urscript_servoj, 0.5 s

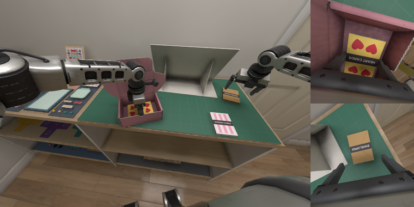R joints 81 84 -84 88 75 -72 45, 444 -559 95, 27 -21 -94, -63 -78 -1, 110. L joints 95 3 -110 72 100 -72 -24, 480 -29 42, 2 0 -100, -100 1 -2, 89. Torso joints 419. Base. Head -14 45. Camera 119 -19 434, 69 -17 -71, -24 -97 0
servoj([1.4124, 1.4692, -1.4644, 1.5405, 1.3166, -1.2637, 0.7911]) # right
rq_move(0) # right
servoj([1.6567, 0.0485, -1.9181, 1.2552, 1.7479, -1.2648, -0.4138]) # left
rq_move(50) # left
set_torso([0.419])
set_base([0.000, 0.000, 0.0000])
set_head([-0.2376, 0.7856])

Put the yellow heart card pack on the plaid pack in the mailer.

servoj([1.6450, 0.0457, -1.9218, 1.2495, 1.7393, -1.2582, -0.4139]) # left
rq_move(15) # left
set_head([-0.2357, 0.7853])
